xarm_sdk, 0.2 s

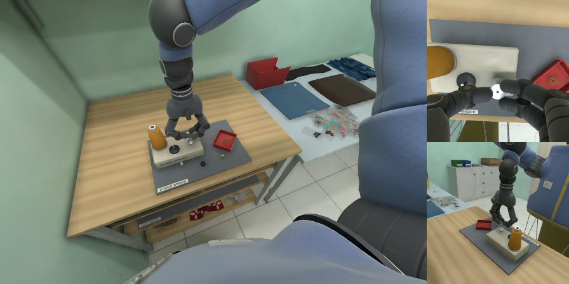R 525 -24 108, 0 0 -100, 13 -99 0, 9, tips 0 -19 159, 15 12 161, -15 12 160. Camera 130 -21 545, 61 -14 -78, -23 -97 0
arm.set_servo_cartesian([525.1, -24.4, 107.6, 180.0, -0.2, 7.7])
arm.set_gripper_position(47)
arm.move_thumb(0.0, -19.1, 158.8)
arm.move_index(15.2, 11.9, 160.6)
arm.move_middle(-15.2, 12.0, 160.4)

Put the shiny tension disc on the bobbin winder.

arm.set_servo_cartesian([525.2, -24.0, 103.6, 180.0, -0.2, 7.7])
arm.set_gripper_position(0)
arm.move_thumb(0.0, -15.7, 156.8)
arm.move_index(15.2, 9.4, 159.0)
arm.move_middle(-15.2, 9.5, 158.8)
